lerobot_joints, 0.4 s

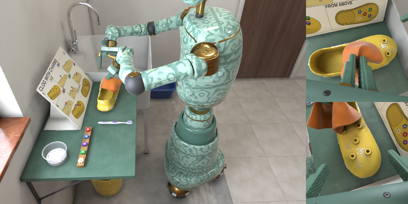R joints 62 37 -52 87 -118 89 -73, 551 -135 139, 8 60 -79, 99 -12 0, 110. L joints 90 24 -93 106 73 -81 -93, 535 8 164, 52 -25 -82, -43 -90 0, 7. Torso joints 322. Base. Camera 303 1149 939, -1 -77 -64, -100 1 0
{"right_j1.pos": 62.1, "right_j2.pos": 37.1, "right_j3.pos": -52.2, "right_j4.pos": 86.6, "right_j5.pos": -118.4, "right_j6.pos": 88.9, "right_j7.pos": -73.1, "right_grip.pos": 100, "left_j1.pos": 89.8, "left_j2.pos": 23.8, "left_j3.pos": -93.1, "left_j4.pos": 106.1, "left_j5.pos": 73.0, "left_j6.pos": -80.8, "left_j7.pos": -92.7, "left_grip.pos": 7, "t1.pos": 321.7, "forward.pos": 0.0, "left.pos": 0.0, "turn_left.pos": 0.0}

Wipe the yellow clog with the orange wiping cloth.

{"right_j1.pos": 63.5, "right_j2.pos": 32.7, "right_j3.pos": -54.6, "right_j4.pos": 81.5, "right_j5.pos": -119.1, "right_j6.pos": 88.3, "right_j7.pos": -75.4, "right_grip.pos": 100, "left_j1.pos": 87.3, "left_j2.pos": 21.2, "left_j3.pos": -93.9, "left_j4.pos": 103.7, "left_j5.pos": 69.4, "left_j6.pos": -79.1, "left_j7.pos": -92.5, "left_grip.pos": 7, "t1.pos": 321.7, "forward.pos": 0.0, "left.pos": 0.0, "turn_left.pos": 0.0}
